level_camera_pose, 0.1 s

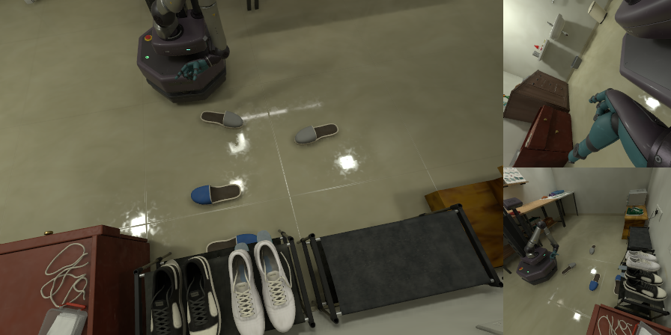R -360 937 847, -35 -1 -94, -90 27 34, 72, tips 15 -12 123, 15 106 124, 6 43 74, -10 40 66, -21 39 60. Base. Camera 1308, -3 93 36, 100 3 0
R410734462465499406410527534072t500500500i500500500m500500500r500500500l500500500 B500500500

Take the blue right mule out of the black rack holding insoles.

R410734462465499406410528534072 B509484511
